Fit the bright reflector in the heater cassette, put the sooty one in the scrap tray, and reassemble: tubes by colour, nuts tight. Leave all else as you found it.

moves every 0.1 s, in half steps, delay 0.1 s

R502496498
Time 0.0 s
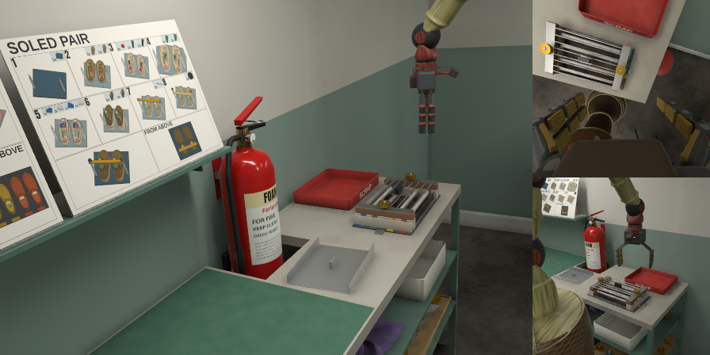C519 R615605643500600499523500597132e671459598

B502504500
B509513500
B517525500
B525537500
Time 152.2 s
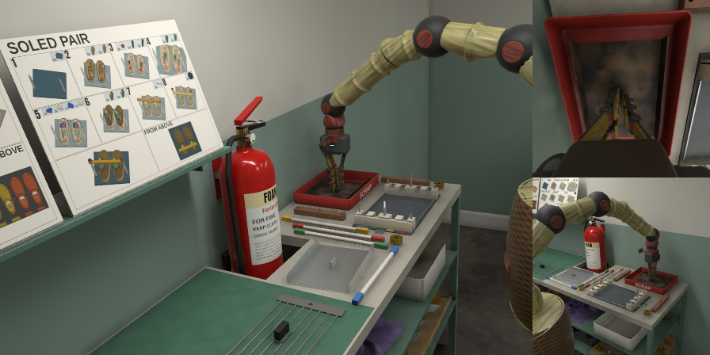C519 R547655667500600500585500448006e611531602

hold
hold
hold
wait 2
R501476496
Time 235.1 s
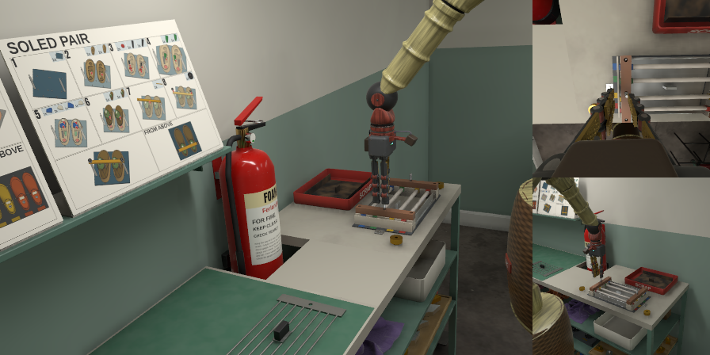C519 R569636588500600500549500587027e635491555

R437496398500468500500
R434508390500464500500
R434510392498462500500
R434512394498460500500
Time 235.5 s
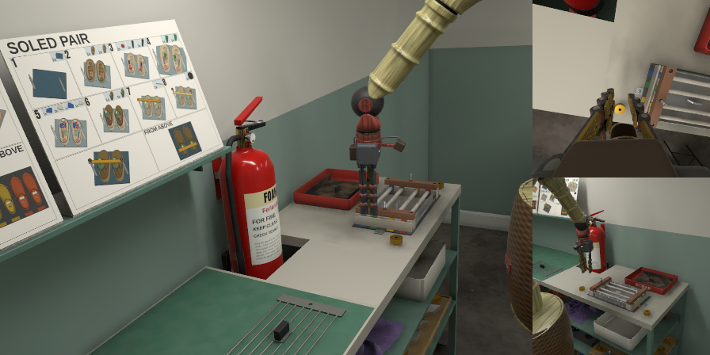C519 R556636567500600501527499596027e629492547

R434510394498458500500
R434512394498456502500
R434512394498454502500
R434512394498454500500
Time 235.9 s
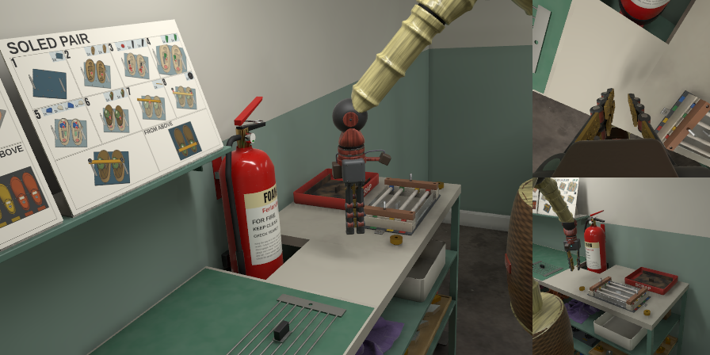C519 R542638545500600501498499600028e620496538

R434510394498454500500
R434510394496454503500
R434512396496454503500
R432510397498456502500
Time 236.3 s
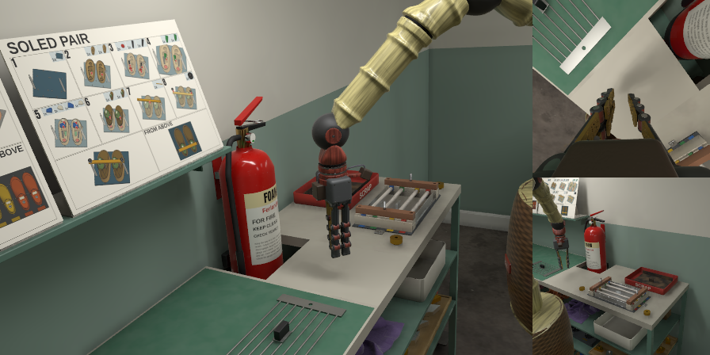C519 R528641523500600501465500594027e610503529

R434512396498456500500
R434510394498458502500
R434512396498458502500
R434510396498460502500
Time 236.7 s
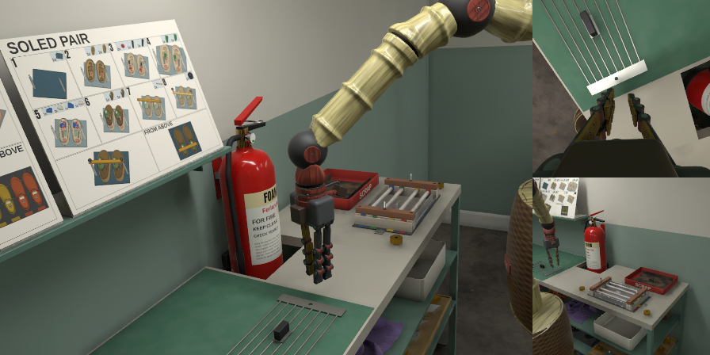C519 R514644501500600501439500579027e600512518

R434510396498462502500
R437510398498466502500
R442510405498470502500
R455506428498478502500
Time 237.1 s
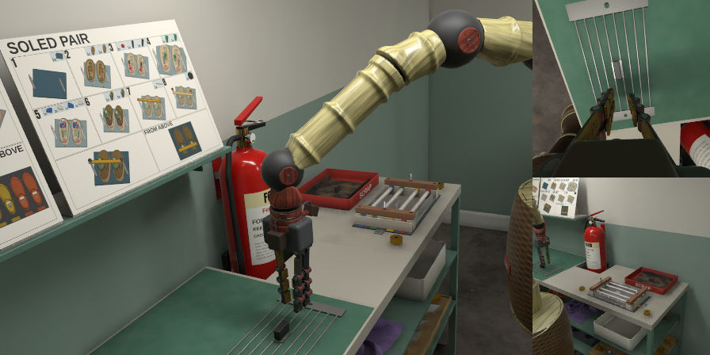C519 R500647480501600501420500560027e590525507

R469502452498486502500
R485498478
hold
hold
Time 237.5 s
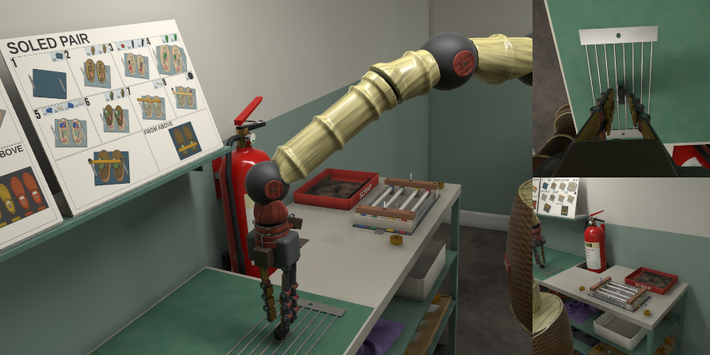C519 R494648471500600500415500553027e586534501

hold
R502496502500498500500
hold
R502502502
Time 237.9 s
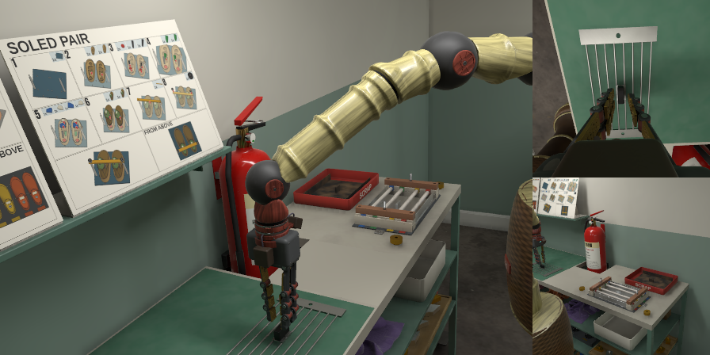C519 R494648471500600500415500552027e586534501

R504516501
R505524503
R504526501
R502518502
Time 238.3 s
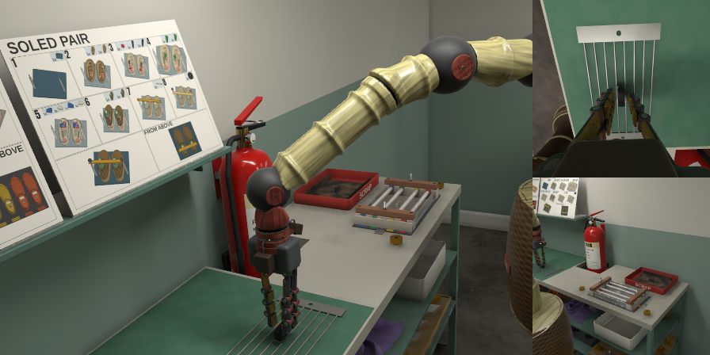C519 R494653471500600500415500552027e585537500

R502514502
R502508502
hold
hold
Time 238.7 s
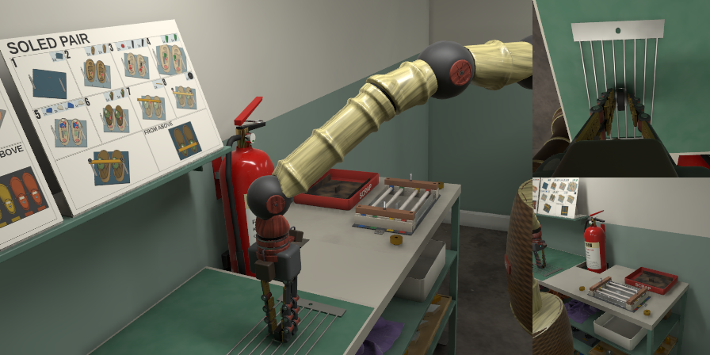C519 R494656471500600500415500552027e584538500

R504496501500500500472
hold
hold
hold
hold
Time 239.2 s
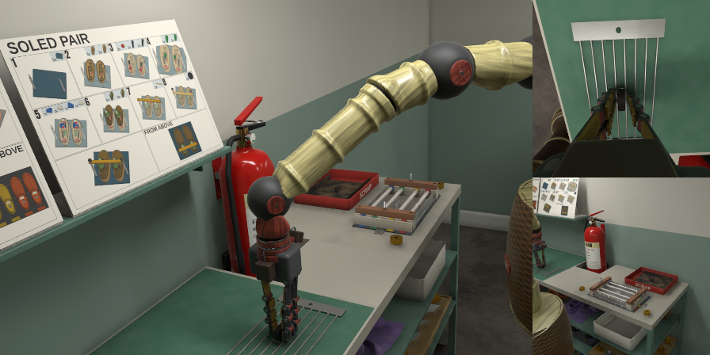C519 R494656471500600500415500552023e584538500

hold
hold
hold
hold
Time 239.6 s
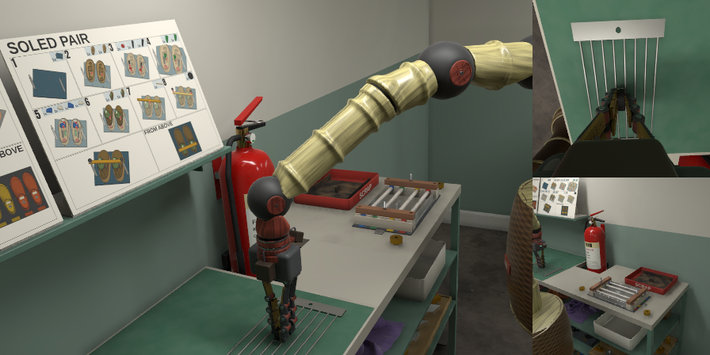C519 R494656471500600500415500552013e584538500

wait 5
R503494504
hold
R505492503
hold
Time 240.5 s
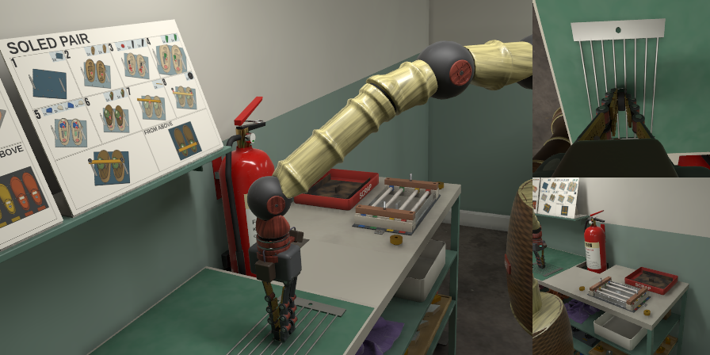C519 R494656471500600500415500552013e584538500

hold
R502478502
R503462504
R513444520
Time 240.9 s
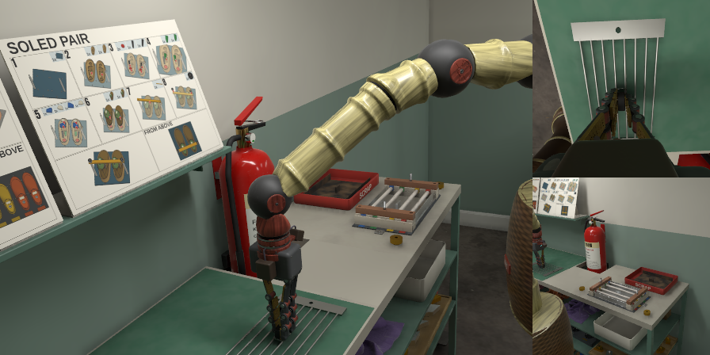C519 R494654471500600500415500552013e585537500

R528440542
R547450572
R562464594
R570476609
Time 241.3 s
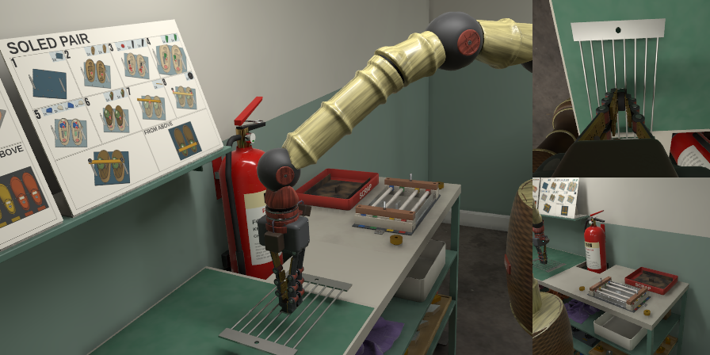C519 R501645481499600500415500552013e590525505

R570476609
R568478607
R568480607
R568480609
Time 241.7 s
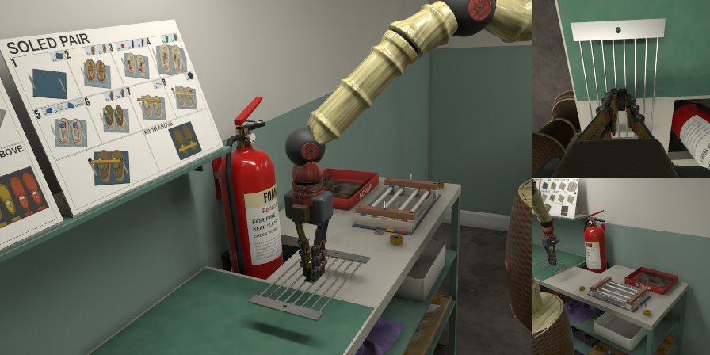C519 R515641504499600500415500552013e600511517

R570478609
R570478609
R568478609
R568478609
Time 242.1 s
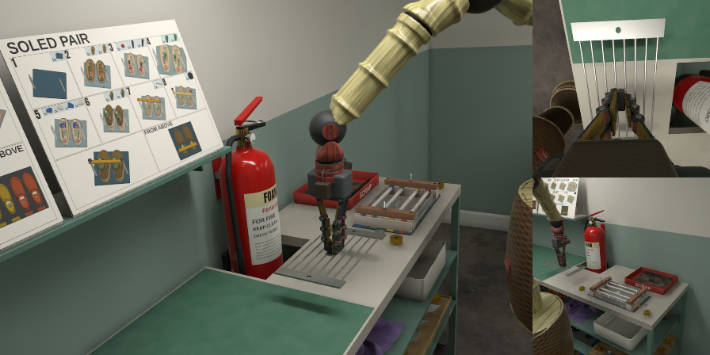C519 R529638526499600499415500552013e610502528

R568478609
R570478609
R568478609
R567478612
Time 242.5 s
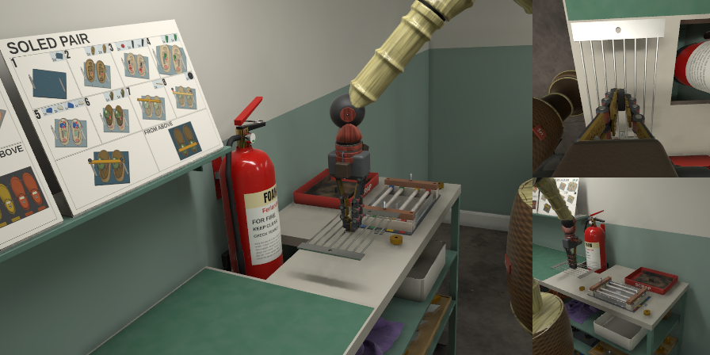C519 R543634548499600499415500552013e620495537

R569480611
R570480609
R570478609
R568478609
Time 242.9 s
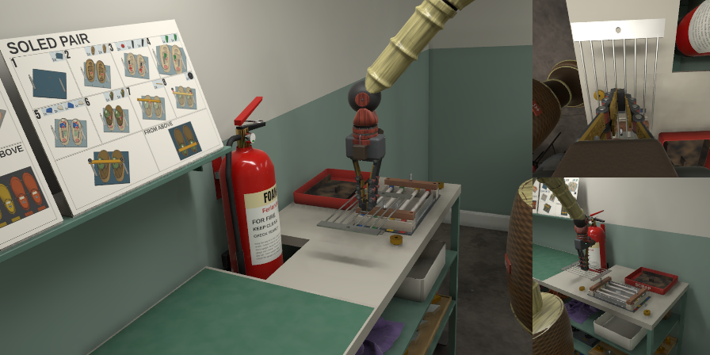C519 R557631570499600499415500552013e630490546

R569478611
R569480611
R569480611
R568482609504500497500
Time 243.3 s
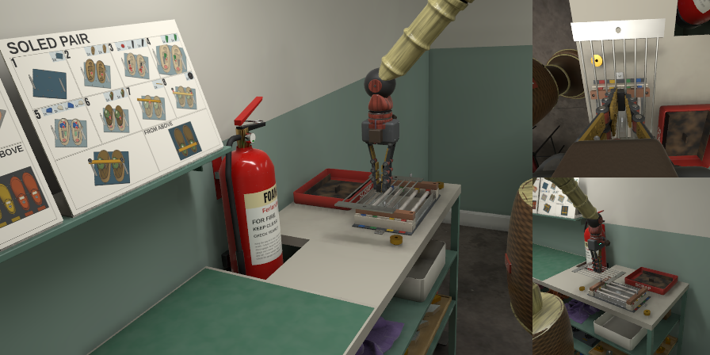C519 R571627592499600499415500552013e638487553

R568488609
R563504602
R556522591
R537536561
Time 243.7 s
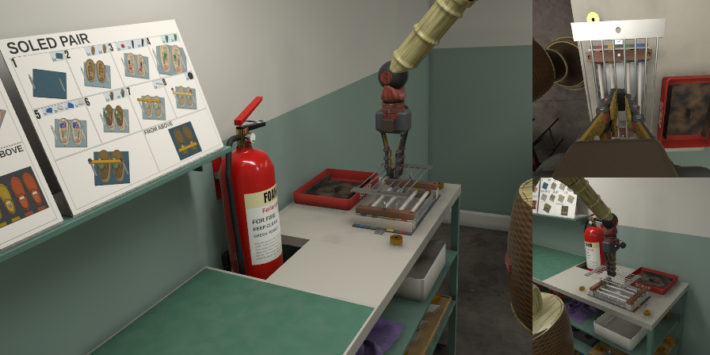C519 R585627613500600499415500552013e643487561

R519538532
R507524509
hold
hold
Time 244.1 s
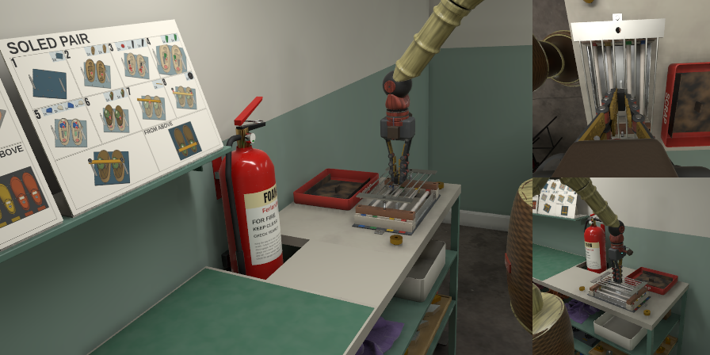C519 R588634620500600500415500552013e642491568

hold
hold
R500496498
R499496496
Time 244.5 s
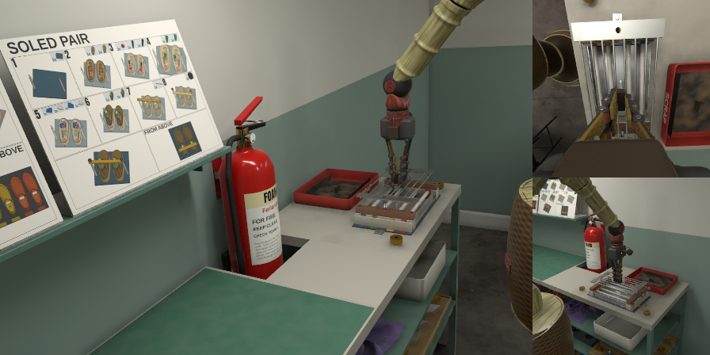C519 R588634620500600500415500552013e642491568

R497496494
hold
hold
hold
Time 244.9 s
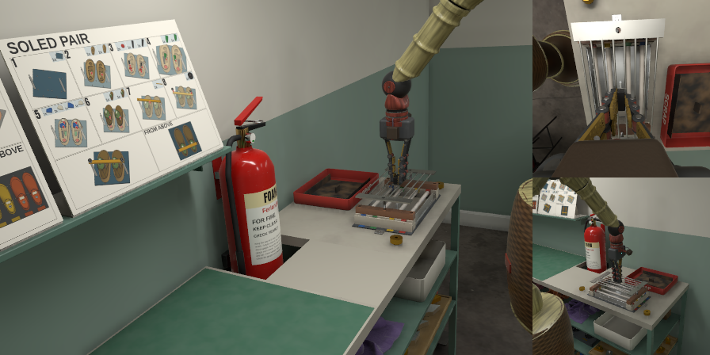C519 R588635619500600500415500552013e641491568

R502496498
R503500495500500502500
R505504493
R505504493498500502500
R503504495
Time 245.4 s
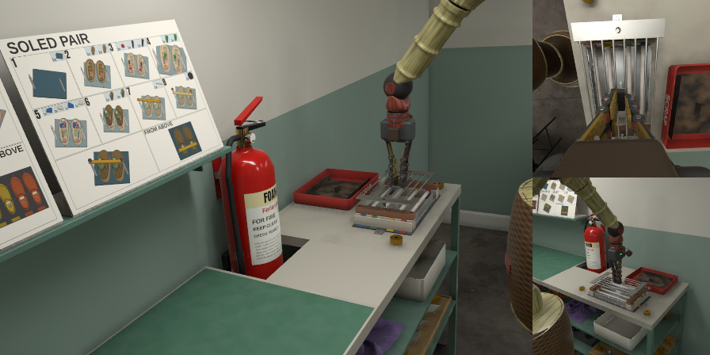C519 R588636619500600500415500552013e642491568

R502504498
R502506498
R502504498
R502506498
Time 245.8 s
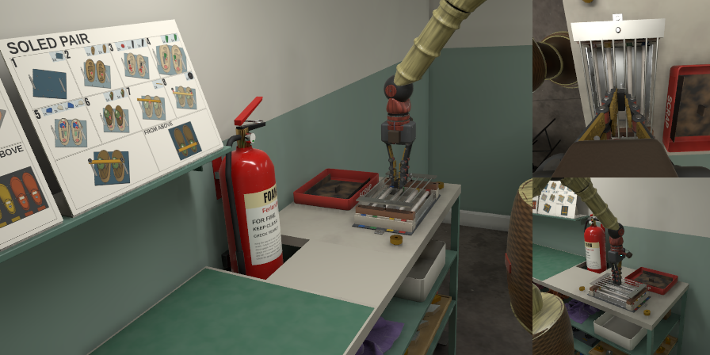C519 R588638619499600499415500552013e641492569

R502504498
R502506498
R500506498
R500506498
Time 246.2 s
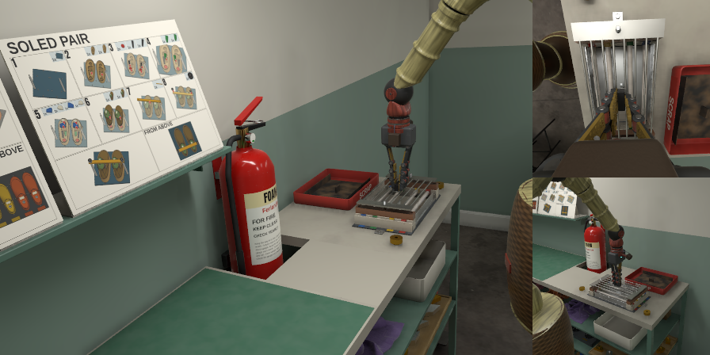C519 R588640619499600499415500552013e640493570

R502506498
R502504498
R502504498
R502504498
